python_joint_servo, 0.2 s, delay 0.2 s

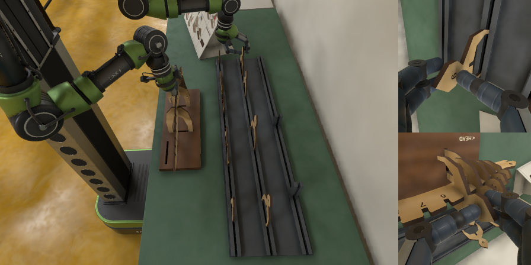R joints -42 -16 116 -12 -98 -50, 324 24 183, 14 53 -84, -10 85 52, 5, tips 0 8 136, 12 31 147, -12 31 147. L joints 9 11 76 -1 -97 -8, 578 295 111, 50 1 -86, -86 -2 -50, 13, tips 0 -1 140, 12 -32 147, -12 -29 147. Torso joints 817. Base. Camera 451 -653 810, -6 59 -80, 100 0 -7
right.servo_j([-0.735, -0.281, 2.031, -0.218, -1.712, -0.867])
right.gripper.move(0.005)
right.move_thumb(0.000, 0.008, 0.136)
right.move_index(0.012, 0.031, 0.147)
right.move_middle(-0.012, 0.031, 0.147)
left.servo_j([0.162, 0.197, 1.330, -0.024, -1.696, -0.145])
left.gripper.move(0.013)
left.move_thumb(0.000, -0.001, 0.140)
left.move_index(0.012, -0.032, 0.147)
left.move_middle(-0.012, -0.029, 0.147)
torso.move(0.817)
base.move(0.000, 0.000, 0.000)

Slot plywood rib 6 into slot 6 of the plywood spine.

right.move_thumb(0.000, 0.009, 0.136)
left.gripper.move(0.000)
left.move_thumb(0.000, -0.010, 0.134)
left.move_index(0.012, -0.024, 0.148)
left.move_middle(-0.012, -0.022, 0.149)
